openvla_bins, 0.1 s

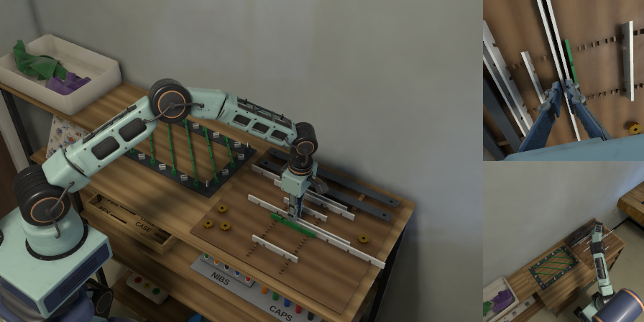R 154 153 1475, -1 74 67, -55 56 -62, 12. Base. Camera 1147, 0 -74 -67

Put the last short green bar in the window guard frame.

130 129 128 128 128 128 22 128 128 128
